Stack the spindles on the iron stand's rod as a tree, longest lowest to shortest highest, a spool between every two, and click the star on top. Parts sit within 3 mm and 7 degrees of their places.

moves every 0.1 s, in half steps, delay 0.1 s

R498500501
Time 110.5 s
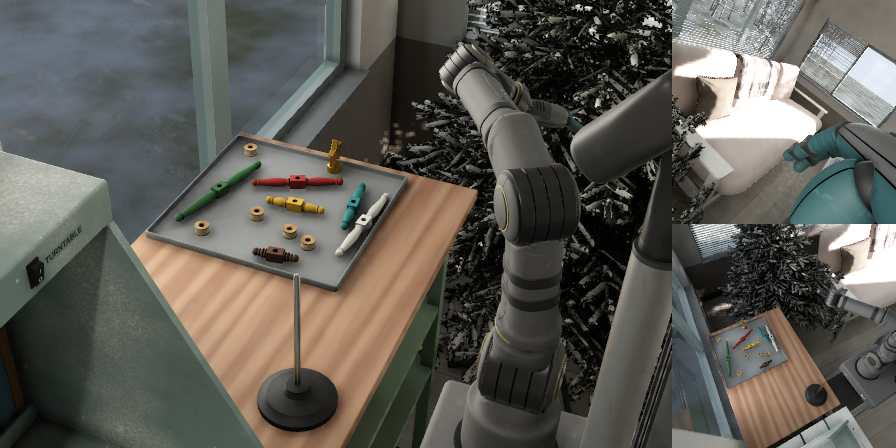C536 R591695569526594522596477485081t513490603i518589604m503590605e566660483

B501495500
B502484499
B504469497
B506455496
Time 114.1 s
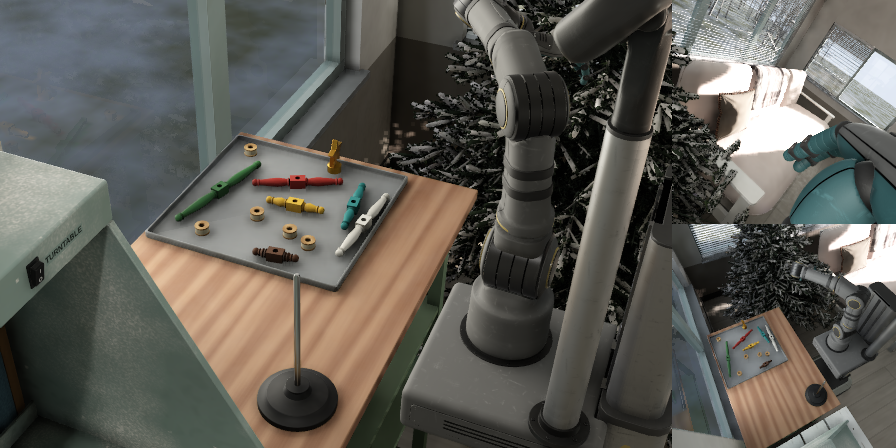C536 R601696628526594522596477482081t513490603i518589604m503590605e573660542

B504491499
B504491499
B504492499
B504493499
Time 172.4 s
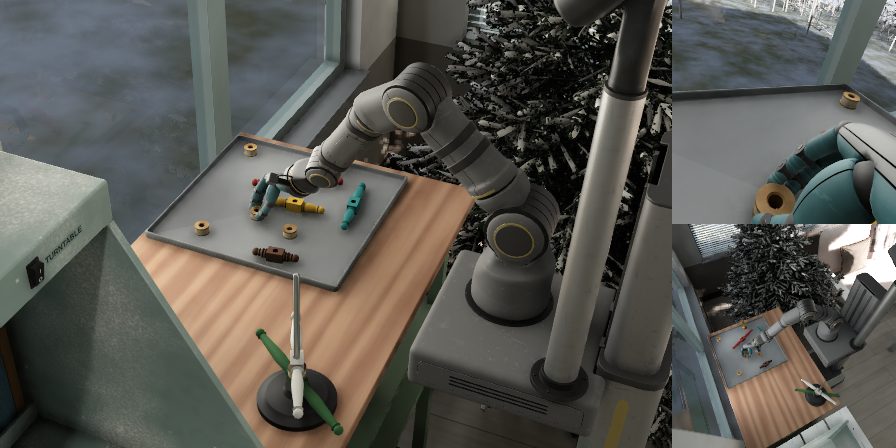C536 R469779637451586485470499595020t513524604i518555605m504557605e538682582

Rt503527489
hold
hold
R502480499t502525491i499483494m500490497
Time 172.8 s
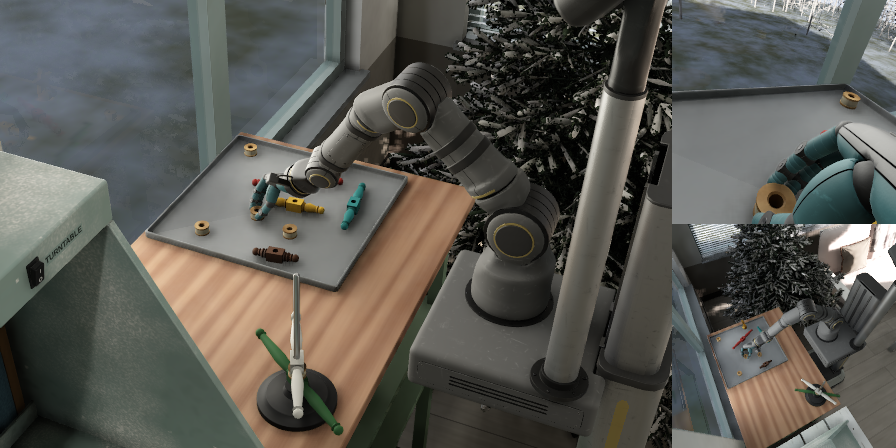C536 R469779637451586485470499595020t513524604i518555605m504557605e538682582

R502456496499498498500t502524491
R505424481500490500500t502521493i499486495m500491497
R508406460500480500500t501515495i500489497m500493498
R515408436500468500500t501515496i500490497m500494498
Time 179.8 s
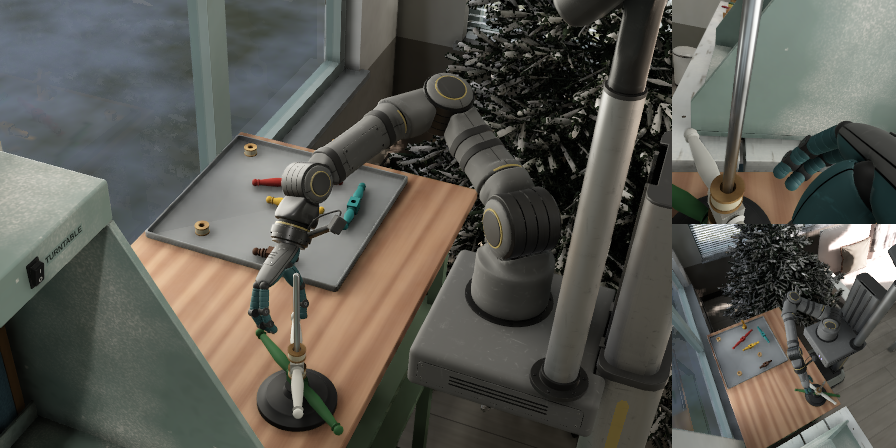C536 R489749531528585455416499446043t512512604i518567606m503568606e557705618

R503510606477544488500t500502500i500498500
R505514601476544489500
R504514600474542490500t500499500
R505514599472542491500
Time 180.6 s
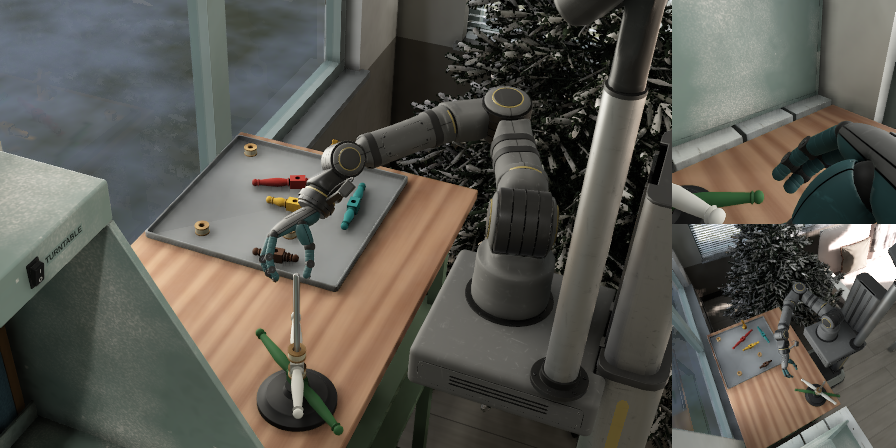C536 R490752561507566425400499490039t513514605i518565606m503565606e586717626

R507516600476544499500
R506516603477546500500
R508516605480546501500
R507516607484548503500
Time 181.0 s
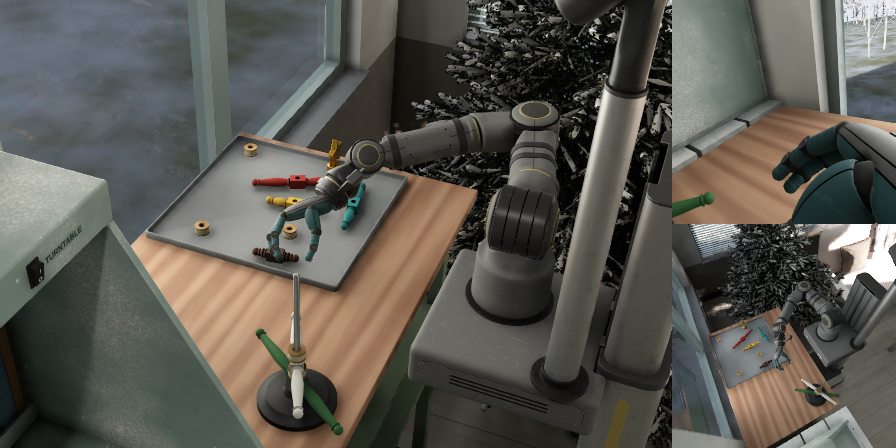C536 R490754577487556418401499514039t513514605i518565606m503565606e599723625

R509516609488550502500
R508516612494550502500
R508514612498552501500
R507514610503552497500
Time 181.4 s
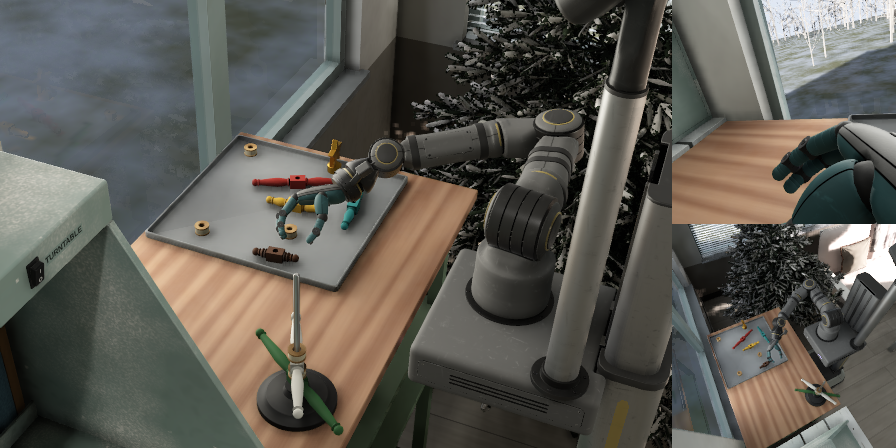C536 R491756594465551422408499540039t513514605i518565606m503565606e609722621

R507514607506550495500
R508512605511550491500
R505512601512548490500
R504512600516548487500
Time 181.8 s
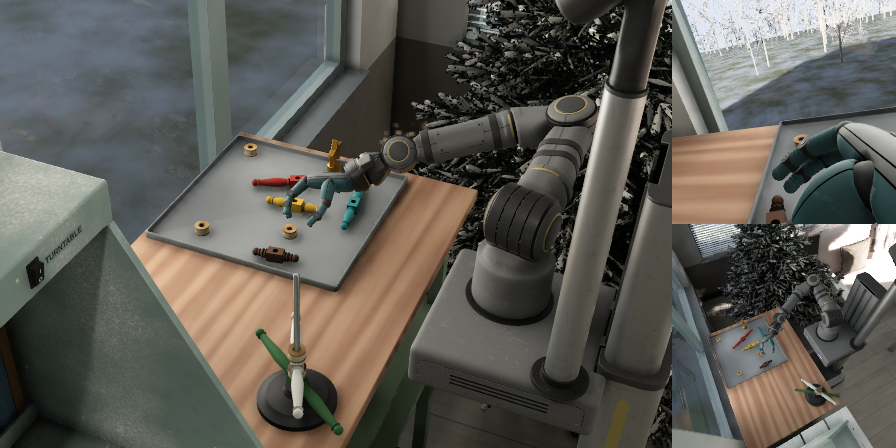C536 R491759611448556436422500563039t513514605i518565606m503565606e611710618

R504512597516546485500
R503510596516546482500
R503508596516546482500
R501508597516546479500
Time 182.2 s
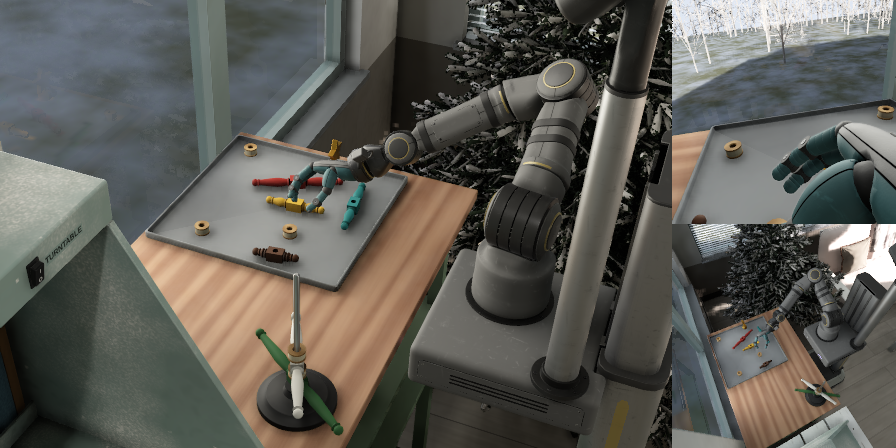C536 R492761626440565454440501580039t513514605i518565606m503565606e601690614

R501508597516546479500
R501506597514546479500
R501506600512548480500
R501506602509548480500
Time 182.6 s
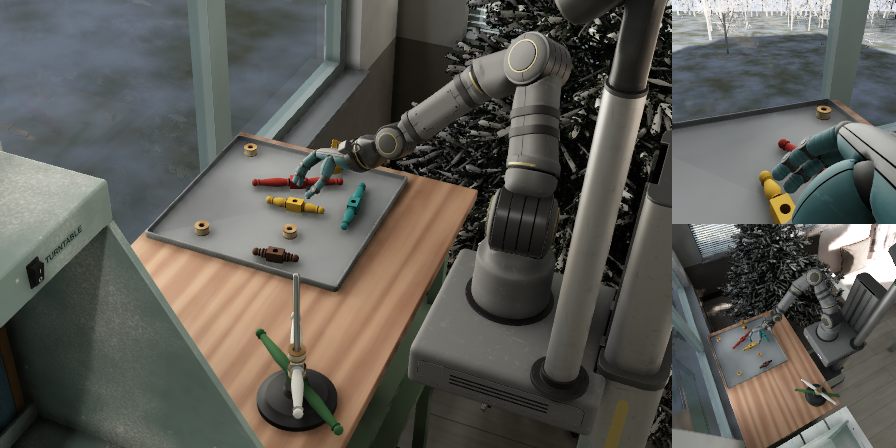C536 R492764641439575474461501592039t513514605i518565606m503565606e584677606

R499510604508548481500
R495520602506546485500
R490532598503542487500
R487542580502532490500
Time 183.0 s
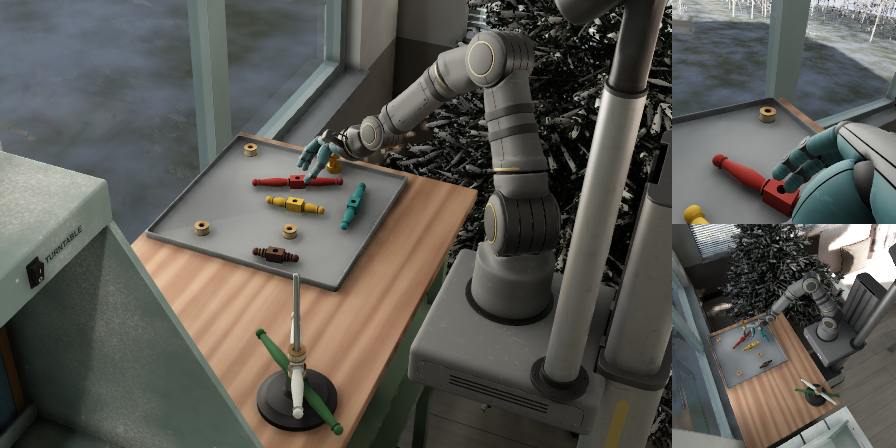C536 R492766658441580491485500599039t513514605i518565606m503565606e568675601

R486546555502520493500
R490536529
R494524512
R498512504
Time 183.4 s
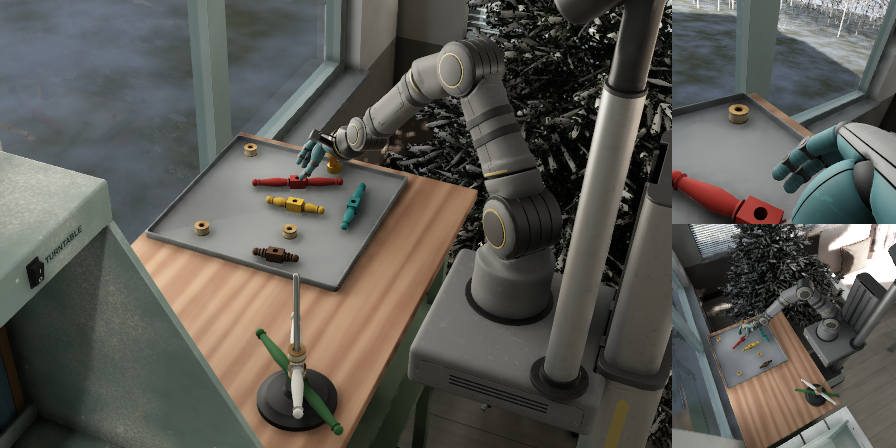C536 R490772665443582496493500600039t513514605i518565606m503565606e560679603

hold
hold
hold
R494514499
R490528500t500503500i500497500m500496500
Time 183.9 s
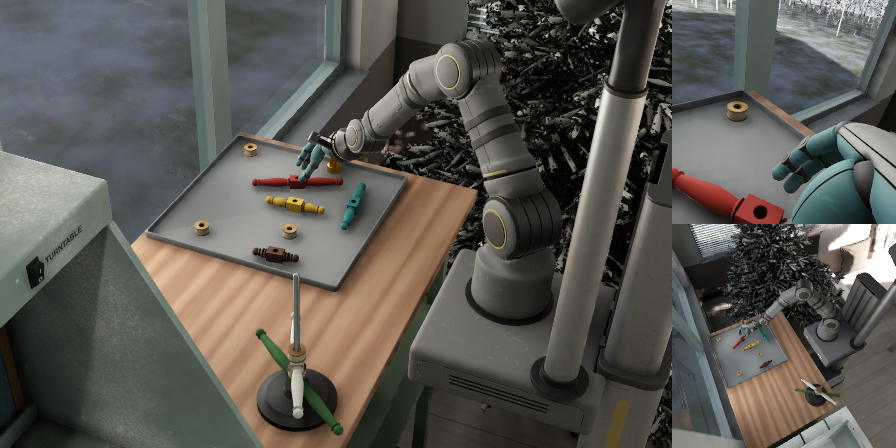C536 R490772665443582496493500600039t513514605i518565606m503565606e559679603

R487536500m500498500
R490536500t501513498i500492499m500495499
R493526501t500503500i500497500m500497500
Rt501509499i500493499m500495499
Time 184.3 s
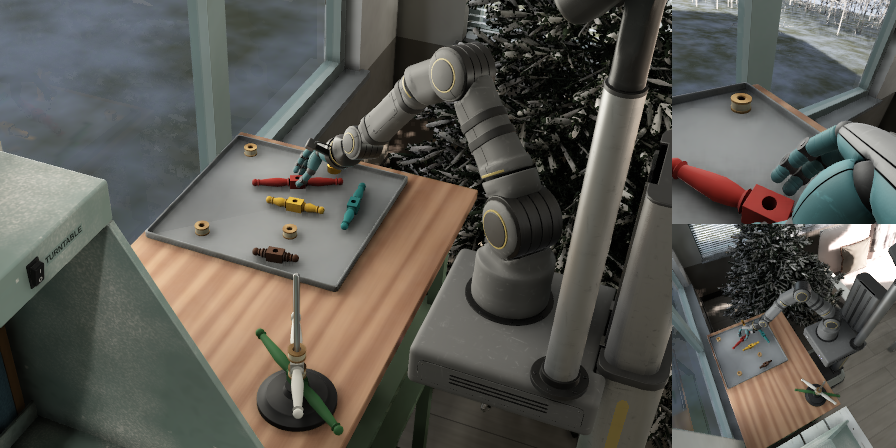C536 R488778665443582496493500600027t513521604i518560605m503561605e557683605

Rt500497501i500501500m500499500
R499504498t500500501i500498500m500498500
Rt499502500i500497500m500493500
Rt500505500i500495500m500491500
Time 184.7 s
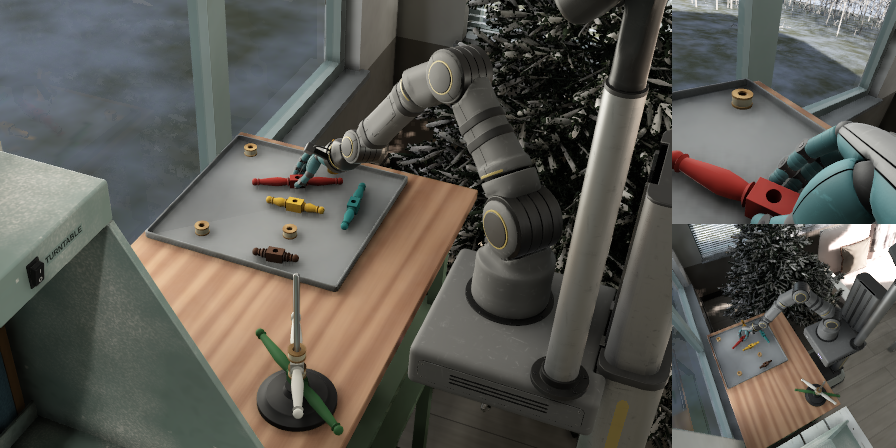C536 R488778666443582497493499600024t513521605i518558605m503559605e557683605

Rt500505500i500496500m500496500
Rt500499500i500496500m500501500
Rt500506498i500497499m500498499
Rt501518494i499491497m500494498
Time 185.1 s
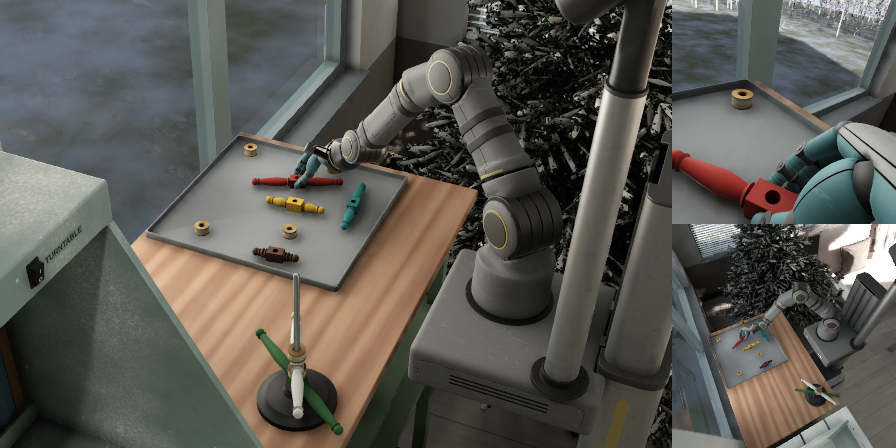C536 R488778665443582497493499600019t513523605i518554605m504555605e557683605

Rt503528489i499485494m500491497
Rt503528488i499483493m500490496
Rm500489496
Ri499482493
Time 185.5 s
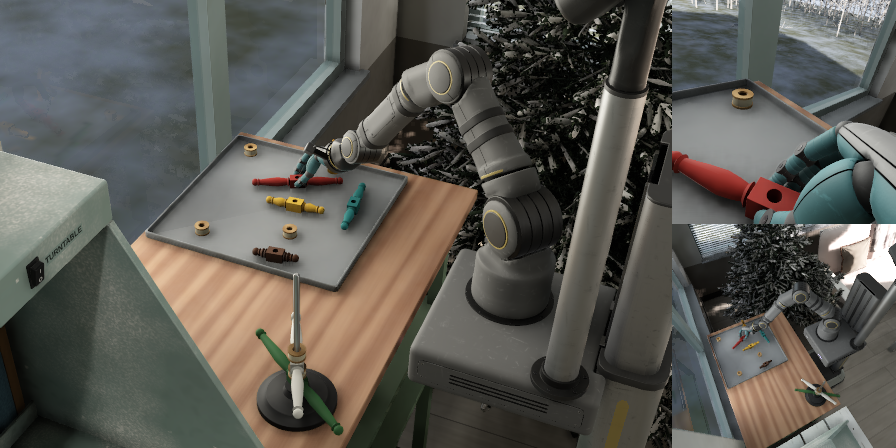C536 R488779665443582497493499600015t513526604i517554605m504554605e557683605

hold
hold
R500482500
R501460494
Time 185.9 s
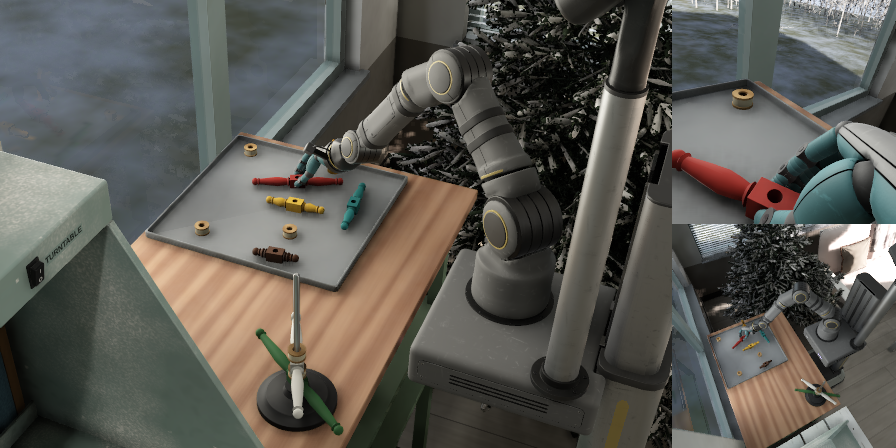C536 R488778665443582497493499600015t513526604i516554605m503554605e557683605

R501428479t502524490i501484494m501491497
R503410456t501518493i502487496m501493498
R504410422
R504420394500498500500i500488496
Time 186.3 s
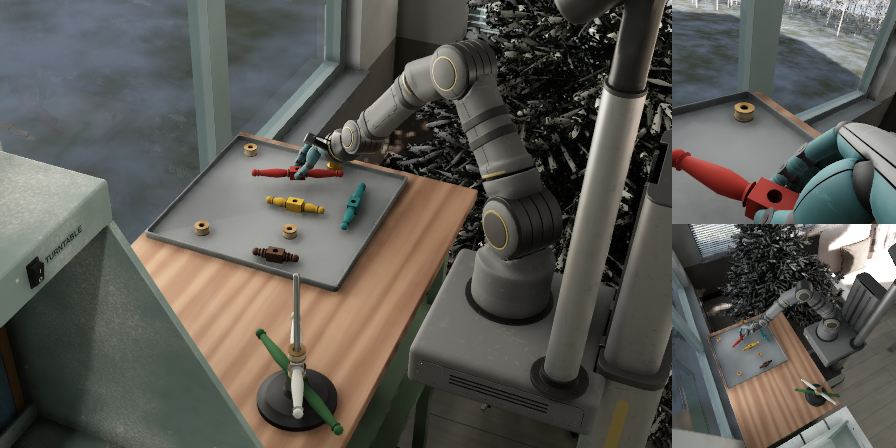C536 R488768662443582496493500600015t513526604i518554605m504554605e559675596

R504432375t502522492i499486495m500491497
R507438366500496500500t503525490i499485494m500490496
R506440361t503527488i499483493m500489495
R506440361500496500500
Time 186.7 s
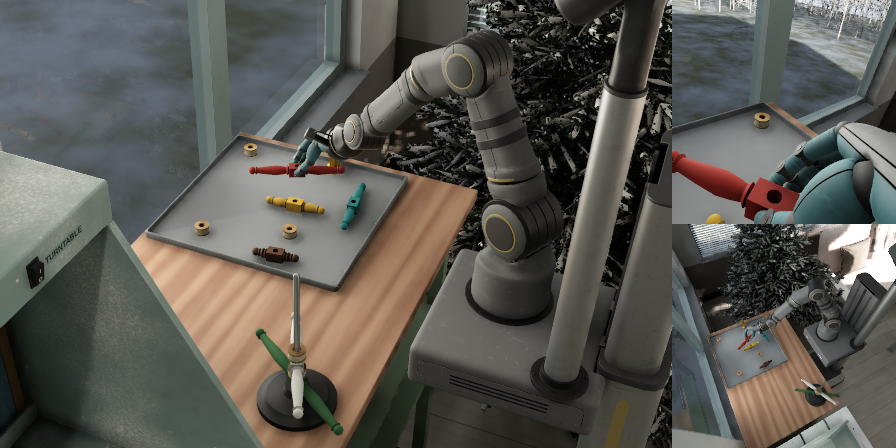C536 R489757643443582496492499600015t512526604i518553605m504554605e562665579

R505442360
R506442361498496501500
R508444360
R508446360499496498500
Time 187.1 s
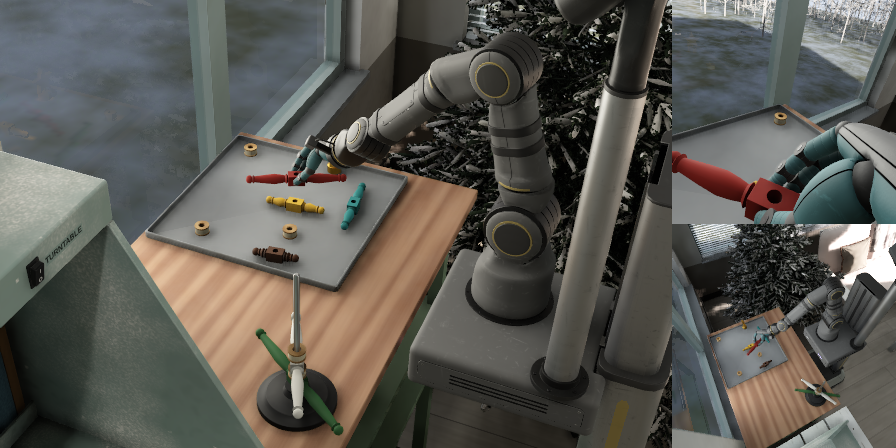C536 R489748621442581496491498600015t512526604i518553605m503554605e574660566

R509446359499496498500e597500468
R509446359e592506477
R509446359499496498500
R509446359500496497500
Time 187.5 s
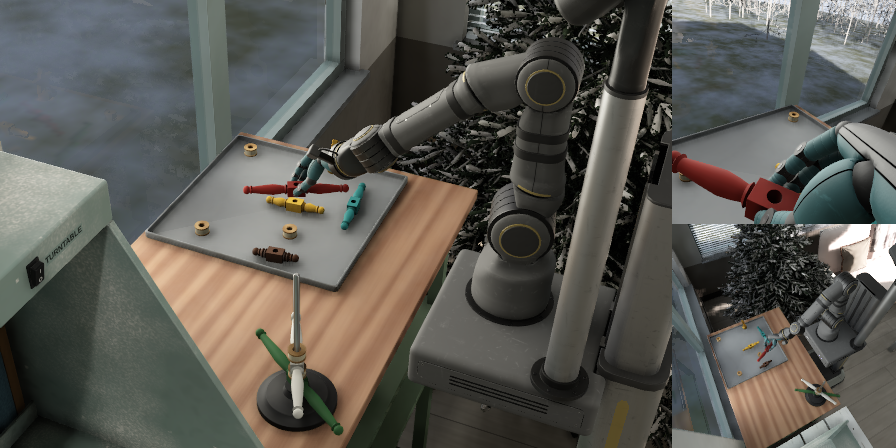C536 R490739600442581495489498599015t512526604i518553605m503554605e588660561

R506444358500496497500
R506442358499496498500
R506442358499496498500
R508442360499496498500
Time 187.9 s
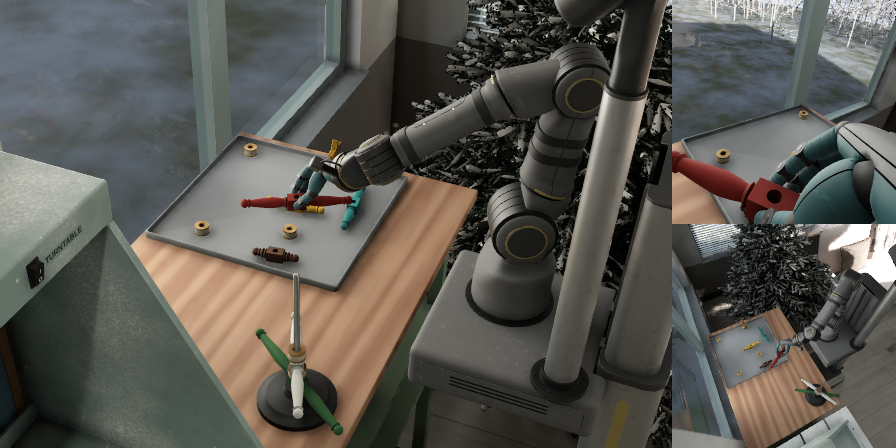C536 R491730578442581494488498599015t512526604i518553605m503554605e595661561

R508442360500496500500
R505442360500496500500
R505442360500496500500
R505442360
